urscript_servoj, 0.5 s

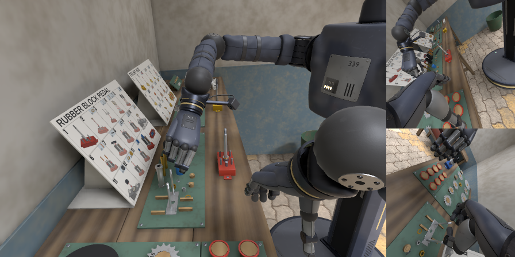R joints 98 21 -103 87 79 -42 -3, 615 24 122, 32 -11 -94, 33 94 0, 8, tips 17 31 106, 18 63 108, 6 44 74, -10 40 66, -21 39 60. L joints 52 48 -29 92 99 -102 -59, 496 264 141, 1 0 -100, 11 99 0, 96, tips 15 12 123, 21 -106 124, 4 -106 125, -13 -107 122, -28 -104 102. Torso joints 642. Base. Camera 708 494 447, -24 -87 -42, -95 30 -7
servoj([1.7052, 0.3691, -1.7967, 1.5267, 1.3847, -0.7293, -0.0538]) # right
rq_move(234) # right
set_thumb([0.017, 0.031, 0.106]) # right
set_index([0.018, 0.063, 0.108]) # right
set_middle([0.006, 0.044, 0.074]) # right
set_ring([-0.010, 0.040, 0.066]) # right
set_little([-0.021, 0.039, 0.060]) # right
servoj([0.9081, 0.8370, -0.5143, 1.6118, 1.7289, -1.7865, -1.0348]) # left
rq_move(0) # left
set_thumb([0.015, 0.012, 0.123]) # left
set_index([0.021, -0.106, 0.124]) # left
set_middle([0.004, -0.106, 0.125]) # left
set_ring([-0.013, -0.107, 0.122]) # left
set_little([-0.028, -0.104, 0.102]) # left
set_torso([0.642])
set_base([0.000, 0.000, 0.0000])

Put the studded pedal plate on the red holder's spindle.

servoj([1.7055, 0.3686, -1.7980, 1.5279, 1.3774, -0.7295, -0.0463]) # right
rq_move(160) # right
set_thumb([0.019, 0.005, 0.123]) # right
set_index([0.015, 0.091, 0.125]) # right
set_middle([0.006, 0.044, 0.075]) # right
set_base([0.000, 0.000, -0.0001])
